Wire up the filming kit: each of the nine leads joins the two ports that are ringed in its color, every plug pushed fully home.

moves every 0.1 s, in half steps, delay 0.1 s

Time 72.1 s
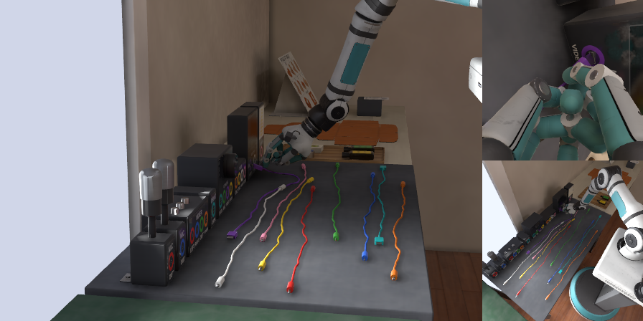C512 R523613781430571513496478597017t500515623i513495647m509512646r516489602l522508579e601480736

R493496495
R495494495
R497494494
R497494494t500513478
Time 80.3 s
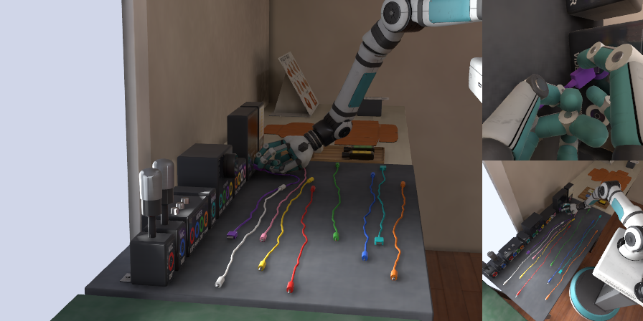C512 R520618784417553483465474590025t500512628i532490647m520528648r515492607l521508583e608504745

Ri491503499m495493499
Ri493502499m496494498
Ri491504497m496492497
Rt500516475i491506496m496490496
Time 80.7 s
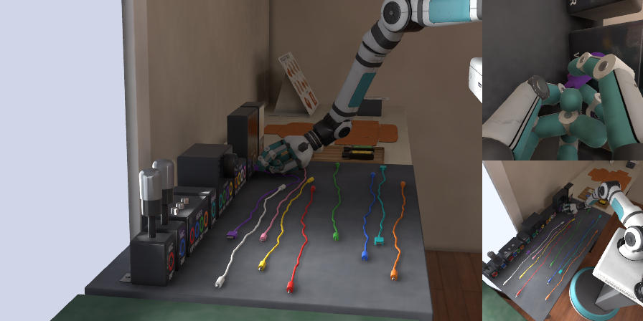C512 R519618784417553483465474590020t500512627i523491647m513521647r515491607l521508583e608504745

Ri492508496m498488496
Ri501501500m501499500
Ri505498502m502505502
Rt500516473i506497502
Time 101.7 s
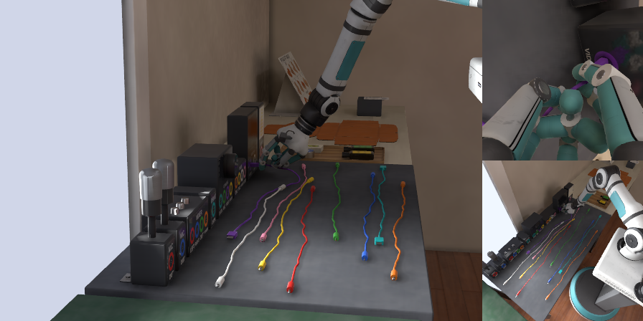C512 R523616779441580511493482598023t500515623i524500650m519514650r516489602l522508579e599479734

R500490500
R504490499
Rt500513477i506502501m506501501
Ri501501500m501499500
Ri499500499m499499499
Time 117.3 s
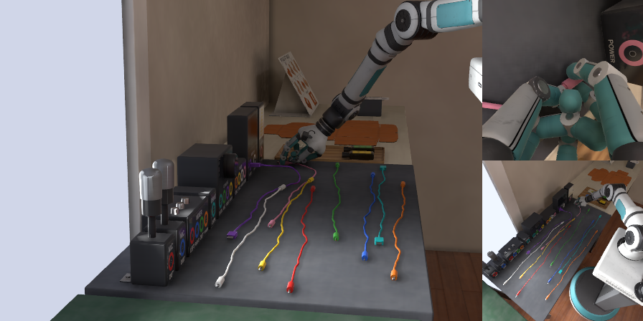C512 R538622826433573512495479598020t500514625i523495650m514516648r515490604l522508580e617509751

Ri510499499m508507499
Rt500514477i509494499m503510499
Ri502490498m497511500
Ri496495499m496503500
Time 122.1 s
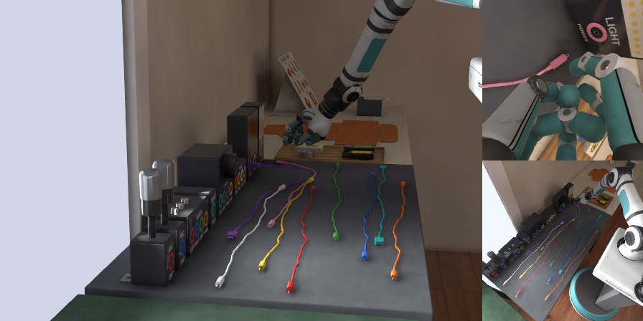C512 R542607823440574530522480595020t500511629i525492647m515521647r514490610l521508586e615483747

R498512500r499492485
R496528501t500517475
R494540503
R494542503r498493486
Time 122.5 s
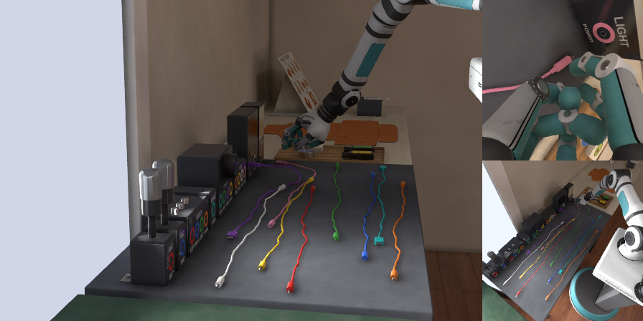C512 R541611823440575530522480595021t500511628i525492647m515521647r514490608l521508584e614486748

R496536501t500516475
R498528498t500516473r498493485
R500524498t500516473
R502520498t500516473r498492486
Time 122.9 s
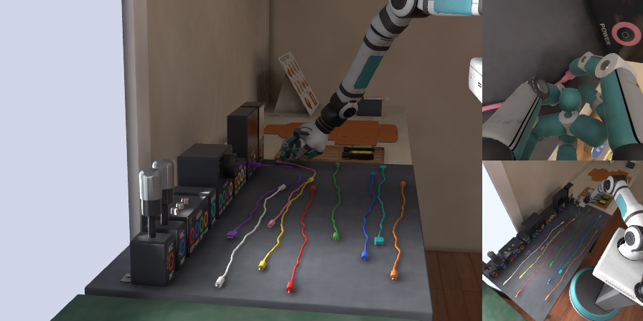C512 R540620824440575530522480595021t500512627i525492647m515521647r514491606l521508583e613496749

R502510498t500516476
R502502498t500516476
hold
Rt500516475
Rt500516474i490503500m494492500
Rt500516473i490504500
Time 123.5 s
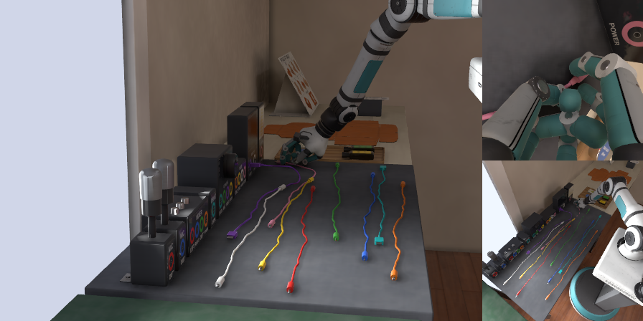C512 R540622824440574530522480595021t500513627i525492647m515521647r514491606l521508582e613498749

Ri490504499m494491499
Rt500515476
Ri492503497m496494498
Ri490503497m495492498
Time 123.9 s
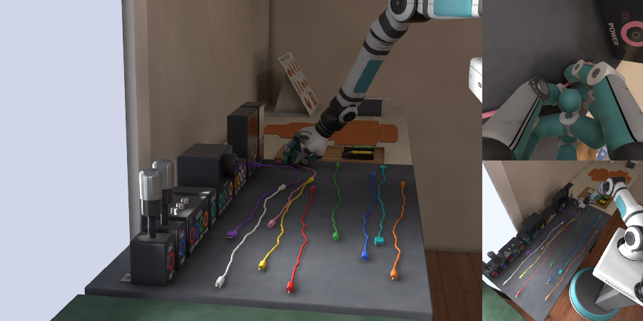C512 R540622824440574530522479595015t500512626i516495648m510514647r514490606l522508582e613498749

Rt500515475i488504495m494490496
Rt500515474i488505494m494489495
Rt500516473i489507492m495489493
Ri490508492m497488492
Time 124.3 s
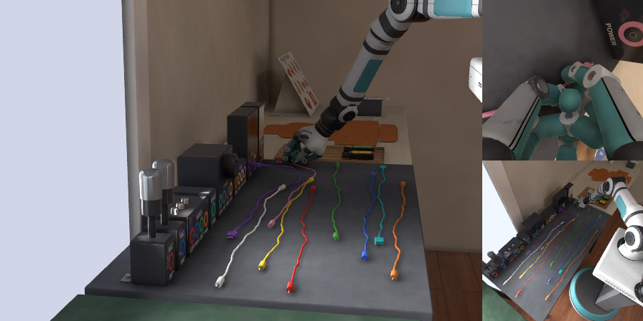C512 R540621824440574530522479595013t500512627i513494648m507512648r514490606l522508582e613497749

hold
hold
R503492495
R503482495
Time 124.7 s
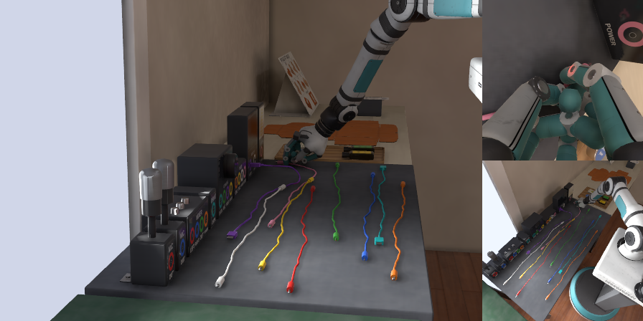C512 R540621824440574530522479595013t500513626i511493646m505512646r514490605l522508582e613497749

R502472498
R502472498
R502482498
hold
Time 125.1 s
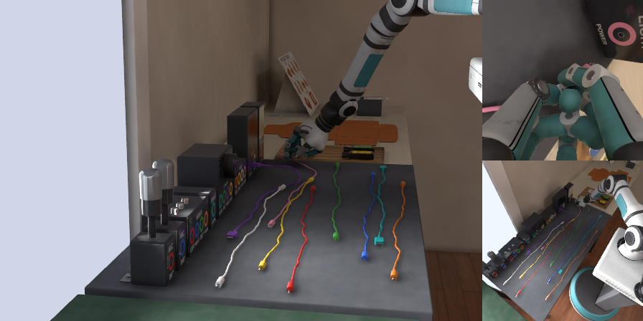C512 R540617824440574530522479595012t500513626i509494644m504511645r515490605l522508581e613493748

hold
R500494500500494500500
R500490502500488498500
R499486504499482496500
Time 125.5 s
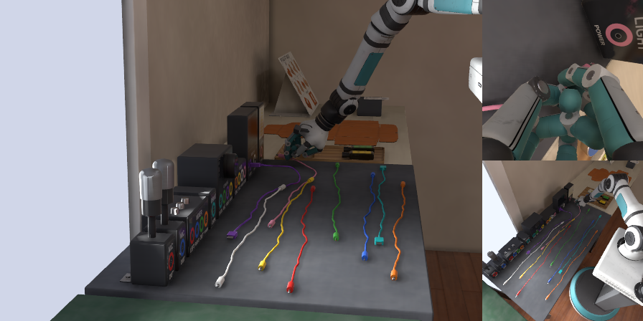C512 R540616824440575529521479596012t500513626i509494644m504510645r515490605l522508581e614493749

R497484505499478494500
R497484505497474494500
R495484505497474494500
R489488506499480496500
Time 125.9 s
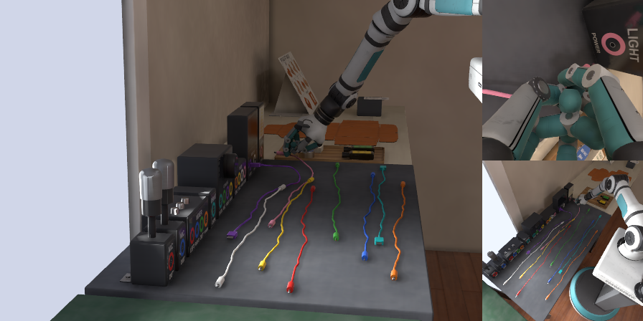C512 R539614825439577518504480598012t500513626i509494644m504510645r515490605l522508581e615495750

R485490505500488498500
R490496502500494498500
R496496501
hold
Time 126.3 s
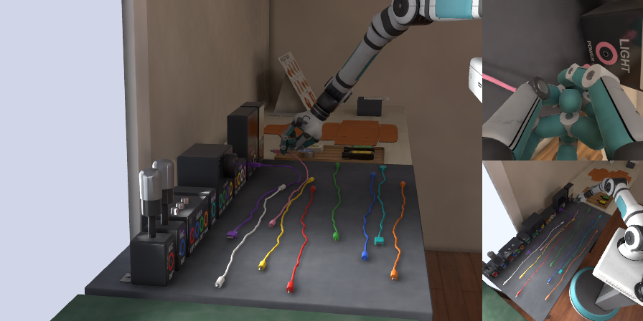C512 R536612827440579511493481598012t500513626i509494644m504510645r515490605l522508581e615500750

hold
R491496498499502496500
R482496499499504492500
R478498500500506490500
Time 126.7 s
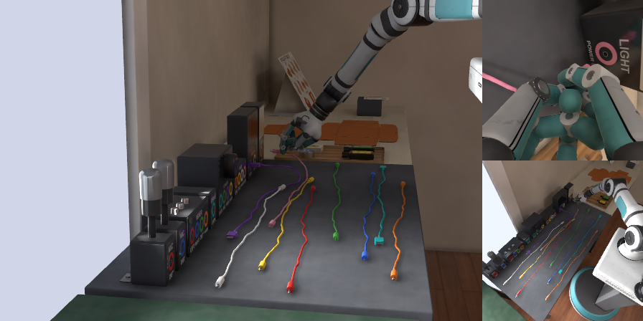C512 R536612827440580511494482598012t500513626i508494644m504510644r515490605l522508581e615500750

R480498500500506492500
R486496499501504496500
R491498498502502500500
hold
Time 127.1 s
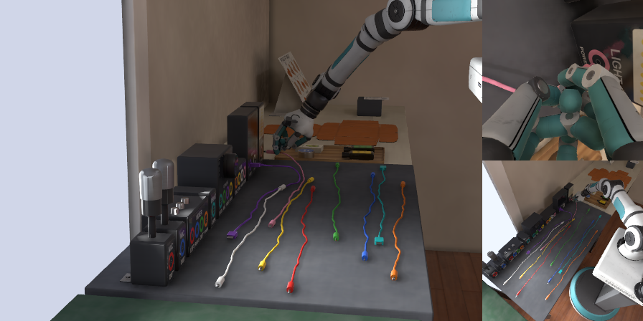C512 R531612827446583513496482598012t500513626i509494644m504510644r515490605l522508581e612503748

hold
R502496498
hold
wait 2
R515494495
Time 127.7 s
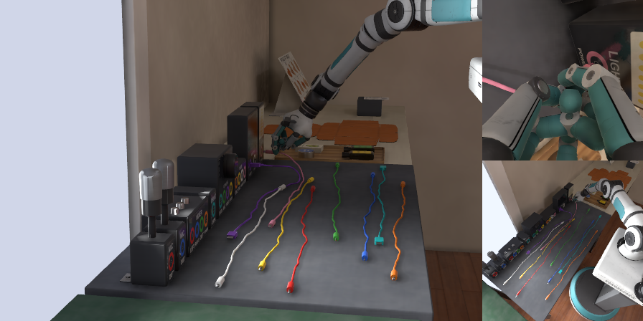C512 R531612827445583514497481598012t500513626i508494644m504510644r515490604l522508581e611503748

R525492493
R520492496
hold
hold
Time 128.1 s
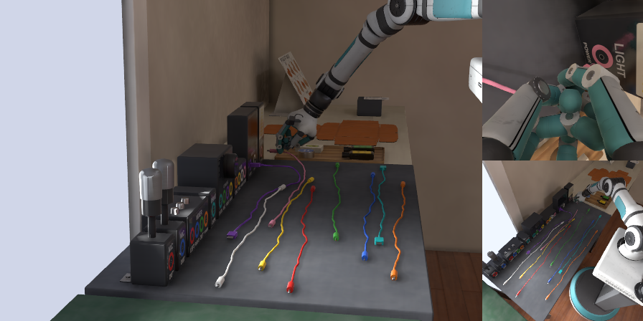C512 R534612827445583514497481598012t500513625i508494644m504510644r515490604l522508581e612499748

hold
R501496496
hold
R501496496 B500499500
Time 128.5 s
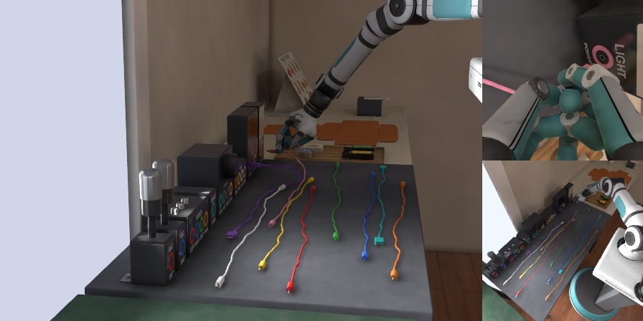C512 R534612826445583514497481598012t500514625i508494644m504510644r515490604l522508581e612499748

R500498492 B500498500
R500498490 B500496500
R500496488 B500495500
R500496488 B500494500
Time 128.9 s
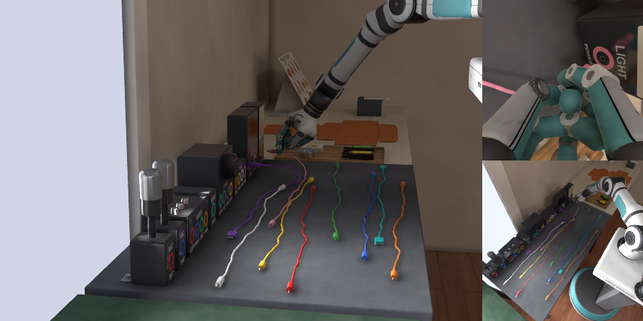C512 R534612826445583514497481598013t500514625i508494644m504510644r515490604l522508580e612498749

R499498484 B500493500
R498498480 B500491500
R498496480 B500490500
R498496478 B500489500
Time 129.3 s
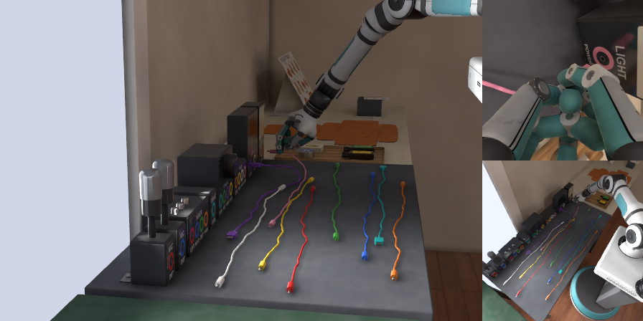C512 R534612826445583514497481598013t500514625i508494644m504510644r515489604l522508580e612496751

R497498474 B500489500
R497498472 B500488500
R495496472 B500487500
R496496470 B500486500
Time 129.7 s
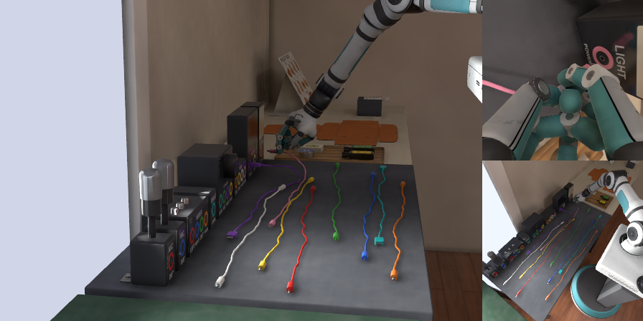C512 R534612826445583514497481598013t500514625i508494644m504510644r515490604l522508580e612492755

R496498470 B500486500
R496496470 B500485500
R496498466 B500484500
R496498466 B500484500
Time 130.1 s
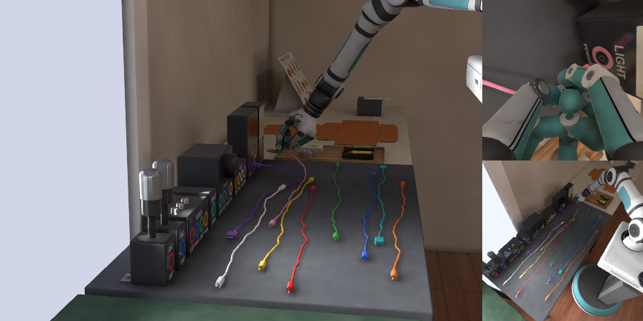C512 R534612826445583514497481598013t500514625i508494644m504510644r515489603l522508580e611488759

R496498466 B500484500
R495496464 B500483500
R495496464 B500483500
R495498464 B500483500
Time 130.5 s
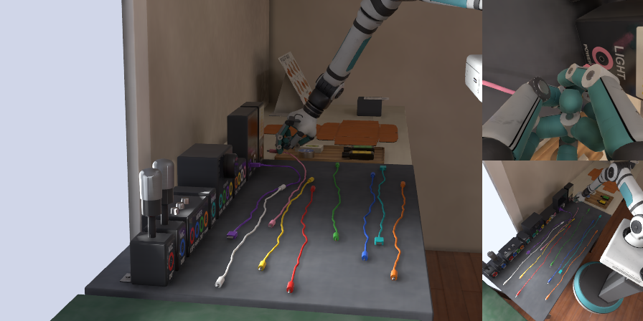C512 R534612826445583514497481598013t500514625i508494644m504510644r515489603l522508580e610483765

R495498464 B500483500
R495496464 B500483500
R495496464 B500483500
R496498466 B500483500
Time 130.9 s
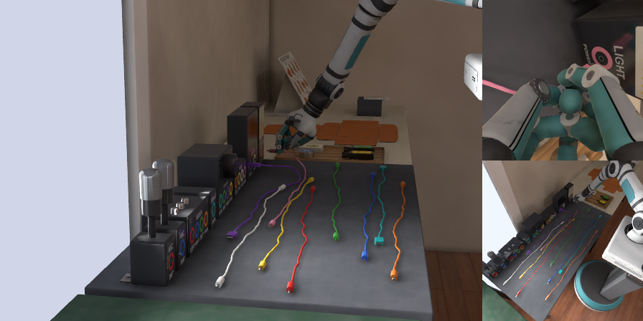C512 R534612826445583514497481598013t500514625i508494644m504510644r515489603l522508580e610480768

R496498466 B500484500
R496498466 B500484500
R496498468 B500485500
R496498470 B500486500
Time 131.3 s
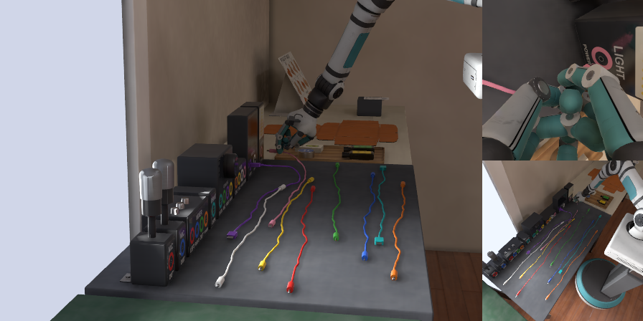C512 R534612826445583514497481598013t500514624i508494644m504510644r516489603l522508580e609478773

R496496470 B500486499
R497496472 B500487500
R497498476 B500488500
R497500474 B500488500
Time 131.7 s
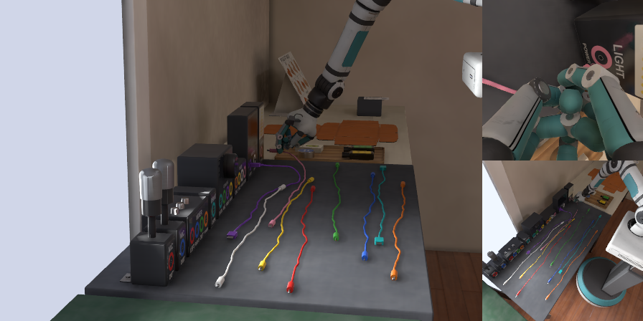C512 R534612826445583514497481598013t500514625i508494644m504510644r516489603l522508580e609475777

R497498476 B500489500
R498498480 B500491500
R501498482 B500492500
R499496484 B500492500
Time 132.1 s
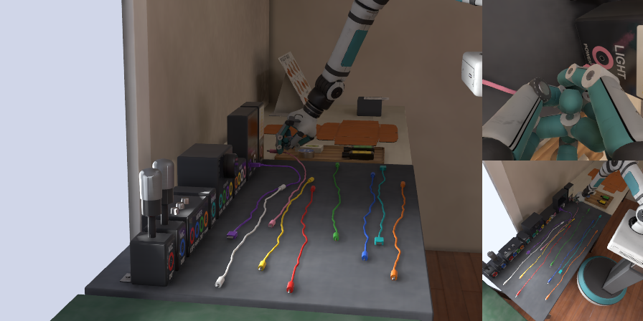C512 R534612826445583514497481598013t500514624i508494644m504510644r516489603l522508580e608474779

R500496488 B500493500
R500498490 B500495500
R500498490 B500497500
R500498492 B500498500
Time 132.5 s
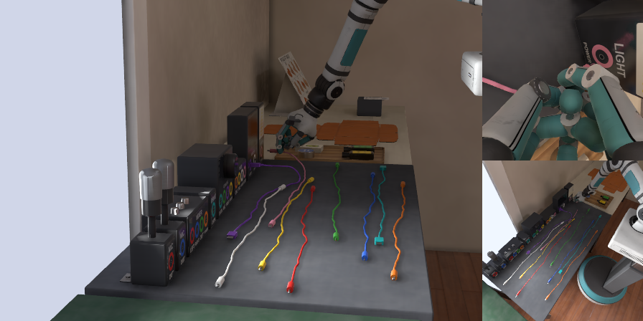C512 R534612826445583514497481598013t500514625i508494644m504510644r516489603l522508580e608473781

hold
R502498498
hold
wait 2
R496500501500500498500
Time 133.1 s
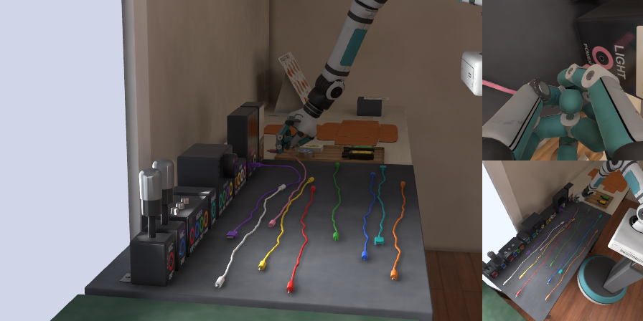C512 R534612826445583514497481598014t500515624i508494644m504510644r516489603l522508579e608473781

R491500504499500496500
R489500506497500496500
R489500506497500496500
R493500503
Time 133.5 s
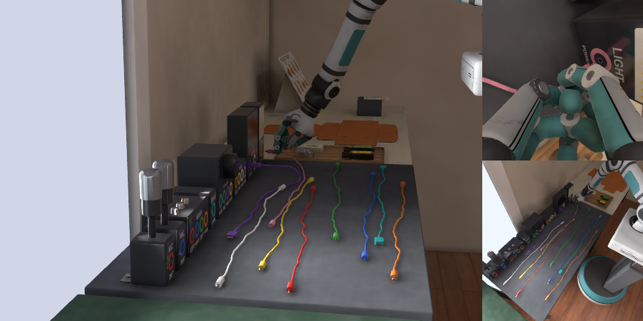C512 R532612827447584513496482598014t500515624i508494644m504510644r516489603l522508579e607475780

R492498501
R494498499
R496496499
R496498501
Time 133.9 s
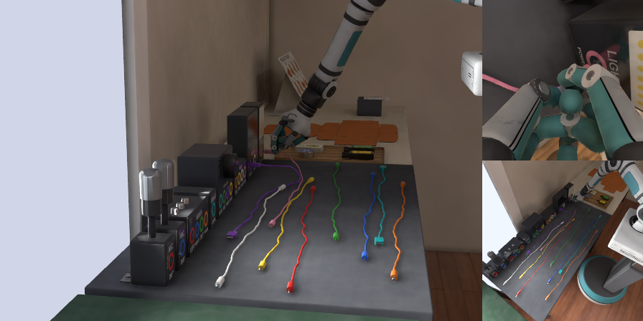C512 R530612828448585512496483598014t500515624i508494644m504510644r516489603l522508579e606476780

hold
R498500500
R496498499
R492496500
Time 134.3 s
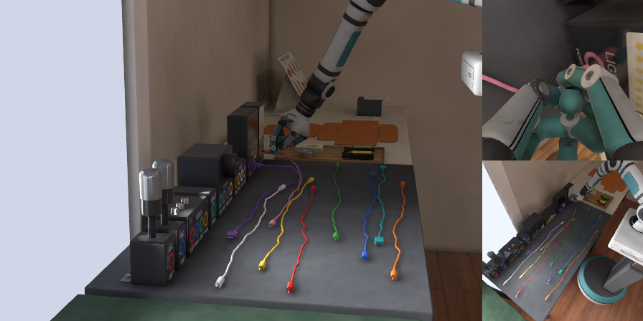C512 R529613828448585513496483598013t500515623i507493644m503509644r516489602l522508579e606477780

R486496501
R484496501
R480496502i515505507m511504506
R480496502t500513477i523508509m518505508
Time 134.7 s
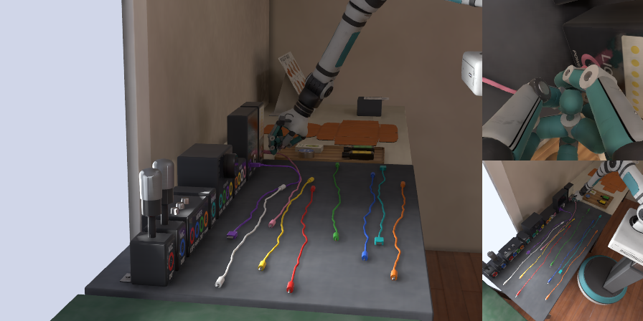C512 R528612828449585513496483599013t500515623i504493642m501509642r516489602l522508579e606478780

R478494502i527509509m525505508
Rt500513478i527509508m527508508
R498500498i517510502m519503503
R506500499i508507501m508501501
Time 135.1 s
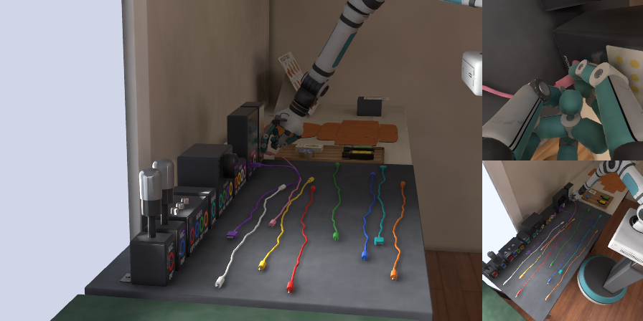C512 R525612829448585512496483598022t500515623i522497650m518514650r516489602l522508579e605479780

R512498498
hold
R506498499t500513476m504500500
Ri503503500m504500500
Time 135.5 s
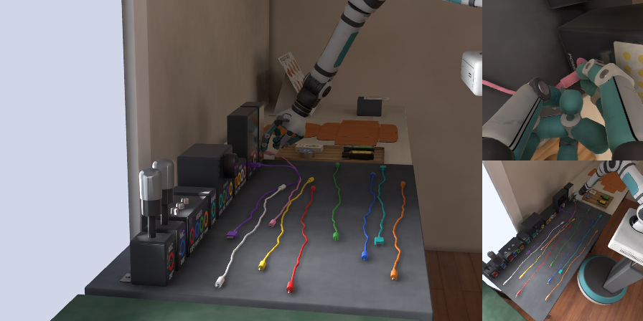C512 R526612828448585512496483598026t500515623i528501651m524516651r516489602l522508579e605478780

Rt500513478i503504500m505500500
Ri503490499m495510499
Ri504480499m492518499
Rt500513477i504481499m492518499
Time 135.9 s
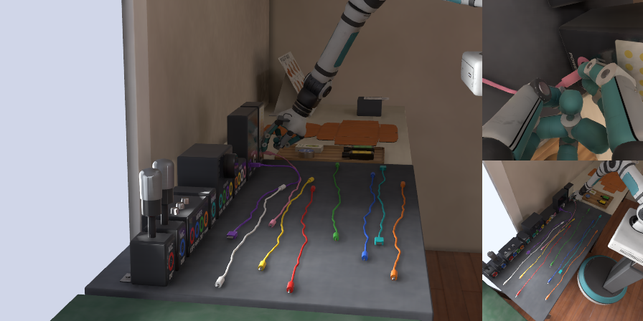C512 R527612828448585512496483598027t500515623i529501651m525517651r516489602l522508579e605478780

Ri498492497m494502497
Ri494504497m497493497
R502498498i494508498m499490498
Rt500513478i496506499m500494499
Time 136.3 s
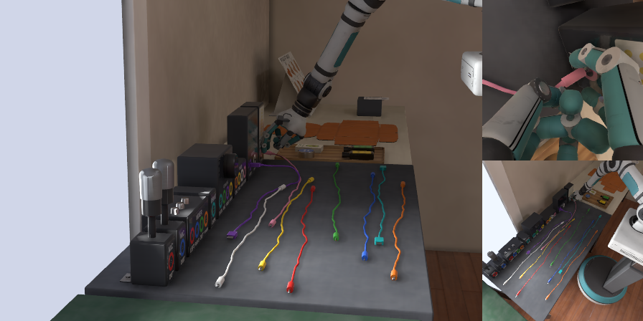C512 R527612828448585513496483598028t500515623i528487648m515526647r516489601l522508578e605478780

hold
Rt500513477i499501499
hold
Ri500501500
hold
Rt500513478
R504496497
R514484497502500502500
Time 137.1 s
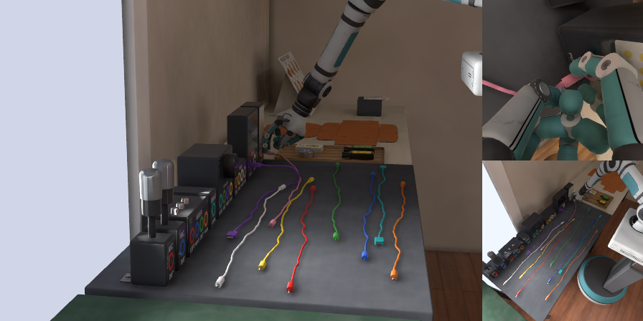C512 R527612828448585513496483598026t500515623i525492647m515522647r516489601l522508578e606478780

R526472499501498506500
R533472504503496514500
R534482508504494520500
R527490511504494522500
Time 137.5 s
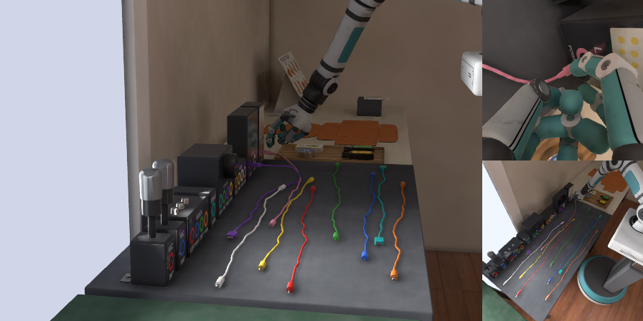C512 R531608828444582513496482598026t500515623i525492647m515522647r516489601l522508578e609473781

R521492512502494520500
R514494508502496512500t500512479
hold
R502498498500500502500t500512478
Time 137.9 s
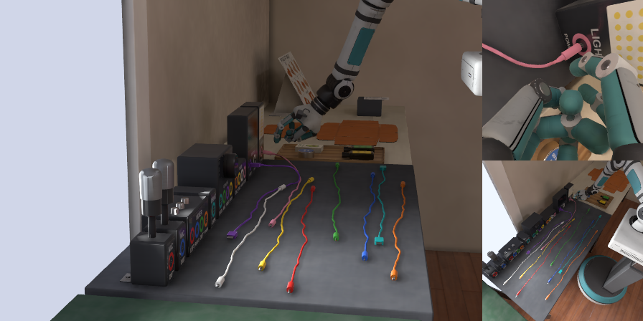C512 R535606831433573512494479598026t500516623i525492647m515522647r516489601l522508578e613473785

Rt500512477
hold
R499498496499500494500
R493496493498500488500
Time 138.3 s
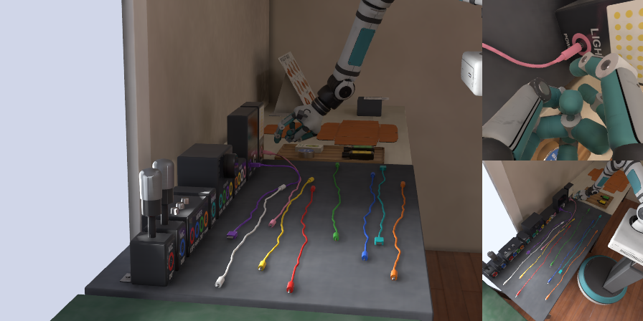C512 R535607831433573512495479598026t500515622i525492647m515522647r516488601l523508578e613473785

R486494490497500484500
R485494487496500480500
R484496489496500480500
R484502491496500480500
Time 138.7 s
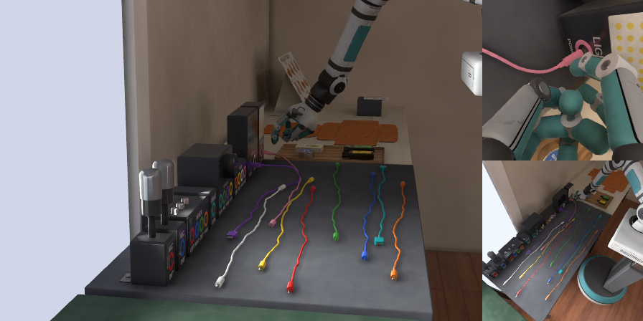C512 R532606829443582510492482598026t500516622i525492647m515522647r516488601l523508578e610472781

R486512492497500482500
R493520493500500488500
R499526496
R502526500
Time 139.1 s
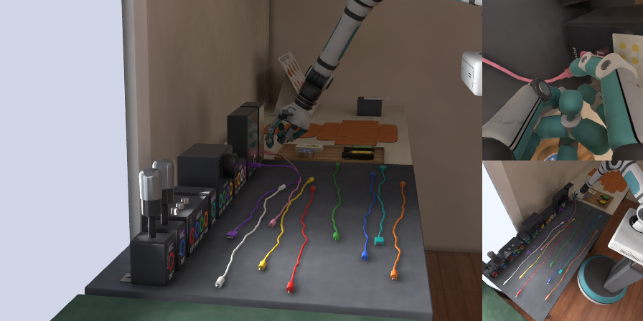C512 R530609828452587509490485598026t500515622i525492647m515522647r516488601l523508578e607474780

R502524500
R502514498
hold
hold
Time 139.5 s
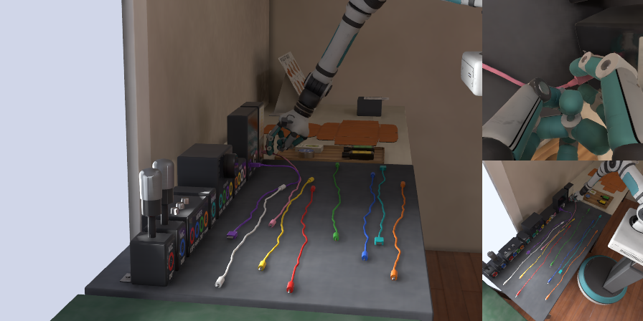C512 R530614828452587509490485598026t500516622i525492647m515522647r516488601l523508578e606478781

Ri498501500
Ri490503500m494491500
hold
Ri491503499m494491499
Ri492503499m493490498
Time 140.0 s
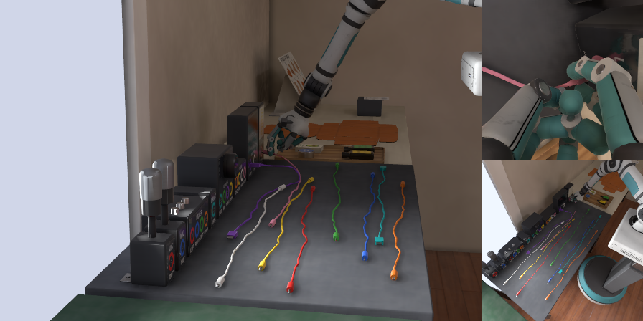C512 R530614828452587509490485598022t500516622i519494648m512518648r516488600l523508578e606478781

Ri490505498m494488497
Ri490506497m495487496
Ri492506496m497487494
Ri494507495m499488494
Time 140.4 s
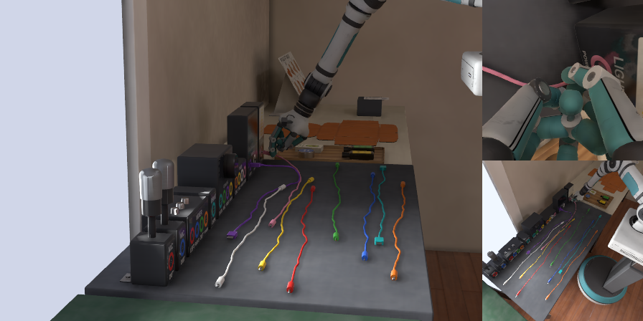C512 R529614828452587509490485598016t500516621i511495648m506511648r517488600l523508578e606478781

Ri498508495m504491495
hold
hold
R504498499
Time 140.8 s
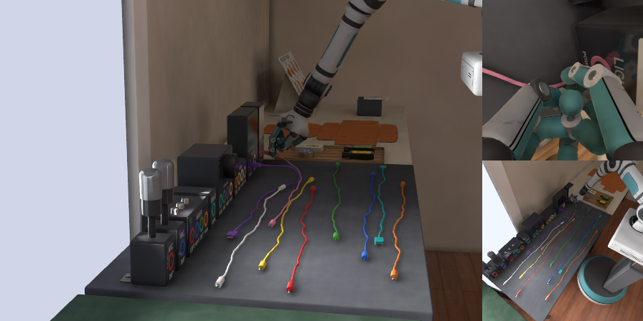C512 R530614828452587509490485598016t500516622i513494646m507510646r517488600l523508578e606478781

hold
hold
R500496498
R498494500
R496492501
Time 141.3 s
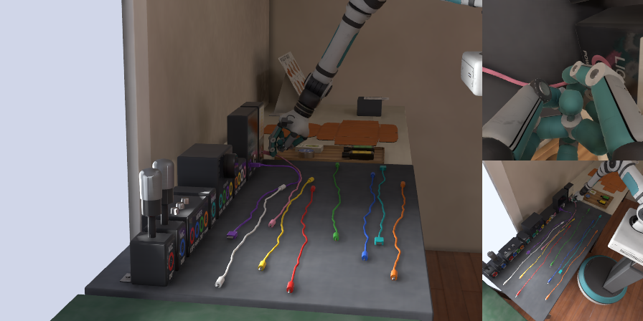C512 R530614828452587509490485598017t500516621i513494646m507510646r517488600l523508578e606478781

R494490501
R494490501
R494492501
R490492502i504504503m506505504
